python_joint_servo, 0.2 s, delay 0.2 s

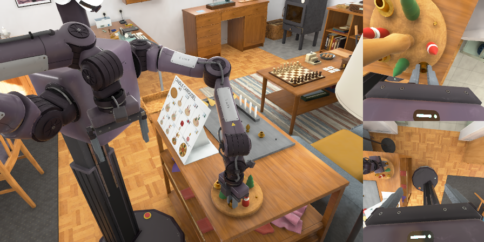R joints 164 47 -116 138 -75 54 -153, 292 -165 1242, 0 0 -100, -50 -87 0, 110. L joints 80 16 -113 73 -63 -2 29, 503 80 838, -1 0 -100, 87 -50 -1, 18. Torso joints 814. Base. Camera 690 -515 1651, -43 70 -57, 88 47 -9
right.servo_j([2.856, 0.817, -2.025, 2.408, -1.314, 0.951, -2.678])
right.gripper.move(0.110)
left.servo_j([1.394, 0.275, -1.971, 1.269, -1.099, -0.032, 0.500])
left.gripper.move(0.018)
torso.move(0.814)
base.move(0.000, 0.000, 0.000)

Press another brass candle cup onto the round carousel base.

left.servo_j([1.385, 0.272, -1.975, 1.259, -1.091, -0.035, 0.495])
left.gripper.move(0.000)
